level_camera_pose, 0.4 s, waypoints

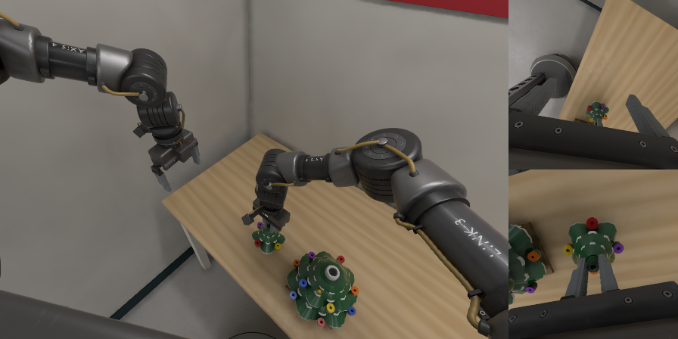R 51 678 359, 1 100 1, -74 0 68, 18. L -206 476 421, 0 100 0, 52 0 85, 110. Base. Camera 814, 0 74 67, 100 0 0
R513670340501600501426500568018 L448619355500600500552500585110 B500500500

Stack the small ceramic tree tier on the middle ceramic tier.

R518655335500600500405500531008
